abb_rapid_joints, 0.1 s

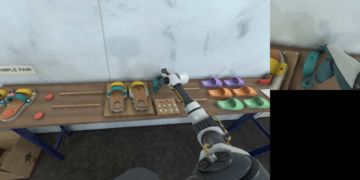R joints 23 46 78 49 -53 37, 572 -522 15, 30 40 -86, 80 -60 0, 79, tips 16 0 124, 24 94 126, 7 95 126, -10 43 56, -22 42 51. Torso joints 272. Base. Head -30 40. Camera 112 -47 583, 60 -38 -71, -49 -87 4
MoveAbsJ [22.8,45.8,78.2,48.7,-52.8,37.0], vmax, fine, tool0;
g_MoveTo 79.3;
Set_thumb [16.3,0.1,124.4];
Set_index [23.8,94.2,126.0];
Set_middle [6.5,94.6,125.5];
Set_ring [-10.5,42.5,56.0];
Set_little [-21.9,41.9,50.9];
Set_torso [272.0];
Set_base [0.0,0.0,0.0];
Set_head [-29.7,40.0];

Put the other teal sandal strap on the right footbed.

MoveAbsJ [22.8,45.8,78.1,48.5,-52.8,37.0], vmax, fine, tool0;
g_MoveTo 64.3;
Set_thumb [15.4,10.6,125.3];
Set_index [23.6,90.3,126.6];
Set_middle [6.5,88.2,125.4];
Set_ring [-10.7,42.7,55.9];
Set_little [-21.1,41.1,51.2];
Set_head [-29.5,40.1];
